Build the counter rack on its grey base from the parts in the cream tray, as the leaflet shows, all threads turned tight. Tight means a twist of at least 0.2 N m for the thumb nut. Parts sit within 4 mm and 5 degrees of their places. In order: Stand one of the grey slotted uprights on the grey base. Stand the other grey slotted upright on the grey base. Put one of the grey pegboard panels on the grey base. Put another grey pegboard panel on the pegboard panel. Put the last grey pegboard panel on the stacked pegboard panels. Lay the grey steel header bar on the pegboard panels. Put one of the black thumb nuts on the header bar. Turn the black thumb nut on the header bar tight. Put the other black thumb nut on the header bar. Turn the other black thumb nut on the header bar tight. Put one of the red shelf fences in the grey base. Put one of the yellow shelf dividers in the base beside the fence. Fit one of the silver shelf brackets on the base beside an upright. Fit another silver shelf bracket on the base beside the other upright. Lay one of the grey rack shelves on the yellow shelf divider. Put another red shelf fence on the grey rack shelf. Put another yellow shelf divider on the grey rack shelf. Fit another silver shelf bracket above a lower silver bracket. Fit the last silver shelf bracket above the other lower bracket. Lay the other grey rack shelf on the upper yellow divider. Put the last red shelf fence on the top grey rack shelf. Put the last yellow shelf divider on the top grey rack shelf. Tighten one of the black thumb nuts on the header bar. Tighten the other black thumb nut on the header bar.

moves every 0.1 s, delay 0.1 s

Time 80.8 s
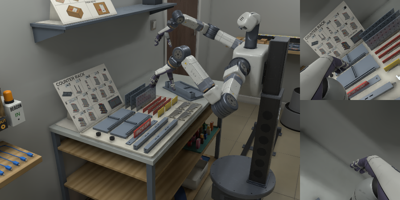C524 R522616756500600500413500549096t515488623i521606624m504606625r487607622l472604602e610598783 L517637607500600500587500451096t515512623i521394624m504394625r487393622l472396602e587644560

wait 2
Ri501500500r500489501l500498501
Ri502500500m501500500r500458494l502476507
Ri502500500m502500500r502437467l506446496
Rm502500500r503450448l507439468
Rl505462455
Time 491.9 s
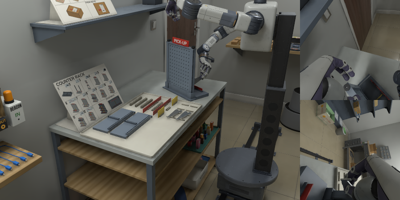C524 R587664721453580462545484412000t514541624i525550625m508555625r490543556l480538554e639607825 L546571759530593481529472409040t515481624i524426625m506426625r490459566l479461560e558546671

R501499495500505500500
R500500496500504500500e495494500
R499500496500503500500e495496498
R498501497e497499498
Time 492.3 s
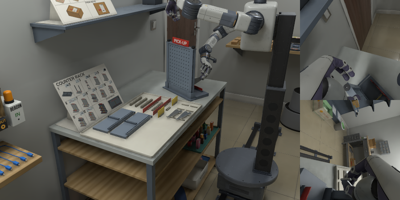C524 R587664719451580465540484410000t514541624i525551625m508555625r490543556l480538554e638606825 L546571759530593481529472409040t515481624i524426625m506426625r490459566l479461560e558546671

R499504498e499502498
R500506500
R501506500
R501505499
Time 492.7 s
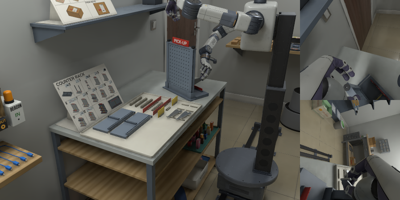C524 R586665718451580465538484409000t514541624i525551625m508555625r490543556l480538554e637606824 L546571759530593481529472409040t515481624i524426625m506426625r490459566l479461560e558546671

hold
R500500500
hold
hold
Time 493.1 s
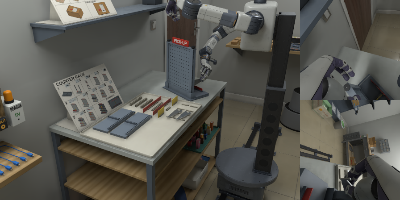C524 R586667718451580465538484409000t514541624i525551625m508555625r490543556l480538554e637607823 L546571759530593481529472409040t515481624i524426625m506426625r490459566l479461560e558546671

R500500500t506526488i495488494m497489494l499500500
Rt502509497i498496498m499496498l499500500
Rt500499500i501501500m501501500l501500500
Rt500497500i501503500m501503500l501500500
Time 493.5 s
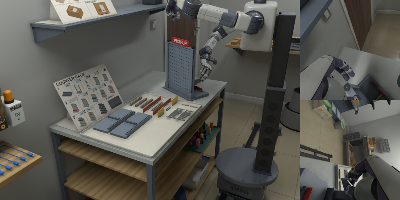C524 R586667718451580465538484409000t513541624i524551625m507555625r490544556l478538554e637607823 L546571759530593481529472409040t515481624i524426625m506426625r490459566l479461560e558546671

Rt500495500i501505500m501505500
Rt501493500i500509500m499506500r500498504l500501503
Rt502495500i499507500m498503500
Rr500498506l500500502
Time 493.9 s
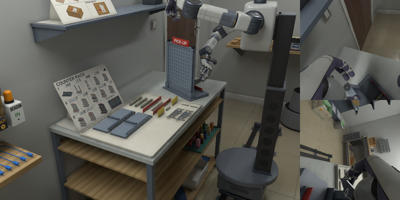C524 R586667718451580465538484409008t513535624i526557625m509560625r490543556l479538555e637607823 L546571759530593481529472409040t515481624i524426625m506426625r490459566l479461560e558546671

Rm499499500r500499503l500500502
hold
Ri499500500r500500502
Rl501501501
Rr500500502
Rr500500502l500501501
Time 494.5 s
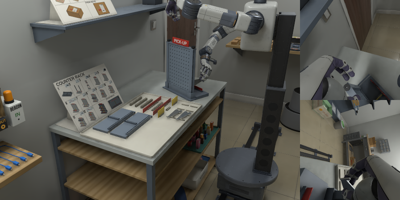C524 R586667718451580465538484409013t515533624i524561625m507561625r490541563l479539559e637607823 L546571759530593481529472409040t515481624i524426625m506426625r490459566l479461560e558546671

R501499501r500500502 Lt500495500i500505500m500505500
R502497501
R504493503r500499501 Lt500495500i500506500m500505500
R507488505 Lt500498500i499502500m500501500
R510483509500501499500 L499501498t500493498i499504499m500503499r500500499l500499499
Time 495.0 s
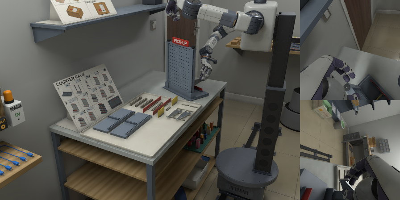C524 R587665718451580465538484409013t515533624i524561625m507561625r490541565l478539559e637606824 L546571759530593481529472409030t515476624i524431626m506431625r490459566l479461560e558546671

R511478511499502498500 L498502496501500500500t500498500i500502500m500501500r500501500
R509473516498504496500 L495506488503500499500t500493498i500505499m500504499r500500498l500500498
R506468520497506494500 L492511479506500499500t500500501i500501500m500501500r500500501l501500500
R504464526497509490500e519475523 L489518468508499498500t500502501i500498501m500499501r500500501l501500501
